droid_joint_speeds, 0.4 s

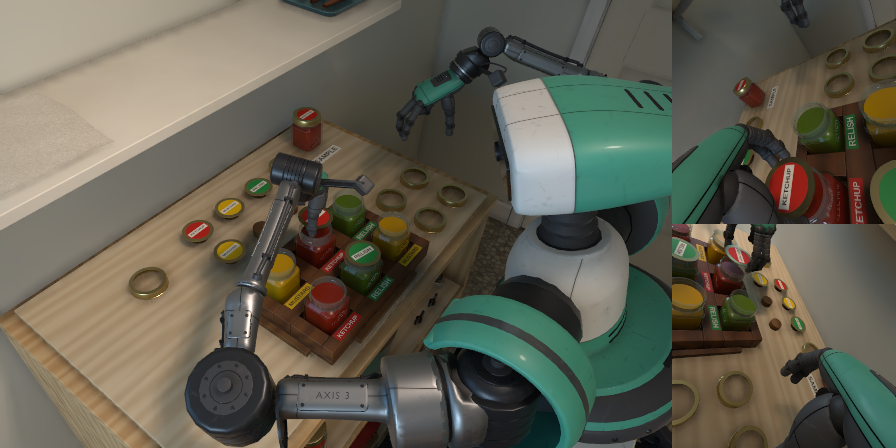R joints 85 94 -52 115 113 -70 -23, 463 -333 187, 0 0 -100, 70 71 0, 89, tips 15 -6 125, 24 99 126, 6 99 126, -10 40 66, -22 39 59. L joints 98 42 -71 112 83 -65 9, 511 4 149, 3 -4 -100, -50 86 -5, 61, tips 15 -9 124, 24 -86 125, 6 -85 125, -10 -40 64, -21 -39 58. Torso joints 134. Base. Camera 76 574 812, 41 -60 -69, -81 -59 4

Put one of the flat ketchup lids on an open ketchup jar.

[0.00, 0.00, 0.00, 0.00, 0.00, 0.00, 0.00, 0.07, 0.000, 0.000, 0.000, 0.000, 0.000, 0.000, 0.000, 0.000, 0.000, 0.000, 0.000, 0.000, 0.000, 0.000, 0.000, -0.02, 0.00, -0.01, 0.01, -0.03, 0.02, 0.01, 0.39, -0.002, -0.002, 0.000, 0.000, 0.000, 0.000, 0.000, 0.000, 0.000, 0.000, 0.000, 0.000, 0.000, 0.000, 0.000, 0.000, 0.000, 0.000, 0.000]
